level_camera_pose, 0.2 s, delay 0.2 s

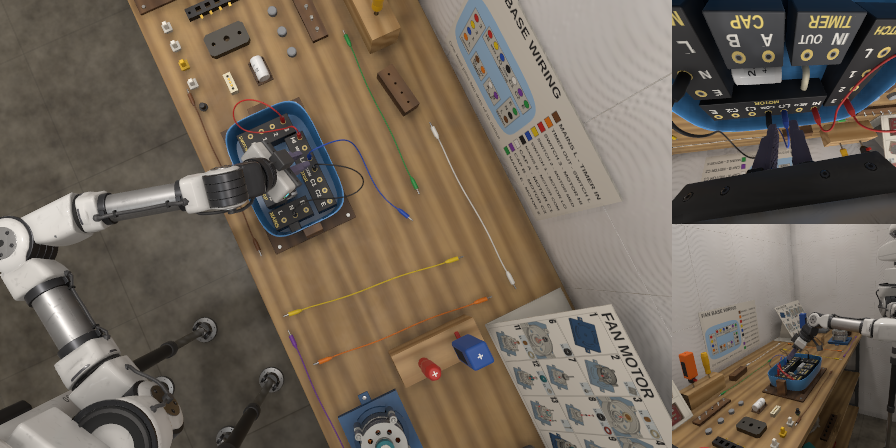R -73 978 219, 49 78 38, -62 1 79, 16. Base. Camera 1943, 0 100 9, 100 0 0
R482745305549578538438501579016 B500500500

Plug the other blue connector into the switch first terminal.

R485731302529590533422502563026
